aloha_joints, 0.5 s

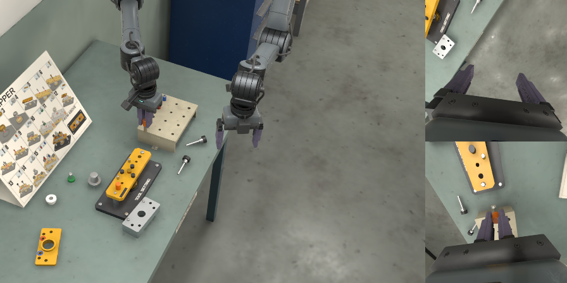R joints -31 0 0 120 -25 -89 -123, 245 -212 152, 0 1 -100, -53 -85 -1, 14. L joints 20 -8 -27 90 6 -111 22, 490 29 293, 0 0 -100, 0 100 0, 94. Torso joints 711. Base. Camera 1592 -303 1461, -68 16 -72, 14 99 8
[0.348, -0.136, -0.467, 1.573, 0.108, -1.945, 0.384, 1.00, -0.543, -0.003, 0.004, 2.098, -0.443, -1.555, -2.139, 0.15, 0.711, 0.000, 0.000, 0.000]

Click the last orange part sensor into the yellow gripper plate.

[0.346, -0.136, -0.467, 1.573, 0.108, -1.945, 0.384, 1.00, -0.303, -0.029, 0.077, 1.881, -0.423, -1.580, -2.201, 0.00, 0.711, 0.000, 0.000, 0.000]
